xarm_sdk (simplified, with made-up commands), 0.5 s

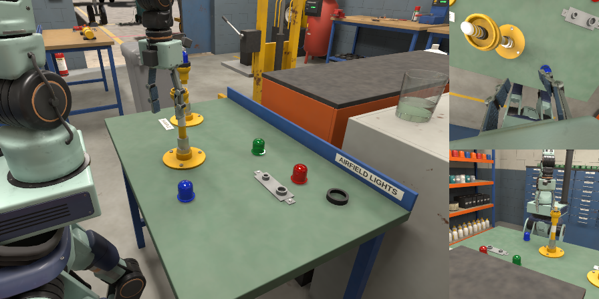R 325 141 1034, 1 1 -100, 52 -85 0, 74. Base. Camera 108 -612 1335, 41 77 -49, 88 -47 0
arm.set_servo_cartesian([324.8, 141.0, 1034.1, -179.8, -0.8, 31.3])
arm.set_gripper_position(458)
base.move(0.0, 0.0, 0.0)

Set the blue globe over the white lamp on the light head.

arm.set_servo_cartesian([313.9, 57.2, 956.9, -180.3, -0.4, 30.3])
base.move(0.0, 0.1, 0.0)
